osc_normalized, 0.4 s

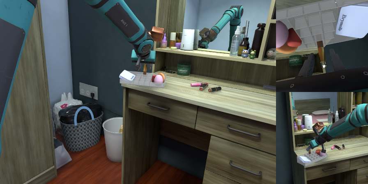R 577 748 83, 26 72 -65, -94 33 0, 40. Camera 339 -283 296, 19 93 -32, 98 -18 5

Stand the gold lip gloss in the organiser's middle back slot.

[-0.064, -0.176, 0.199, 0.000, 0.000, 0.000, 0.26]
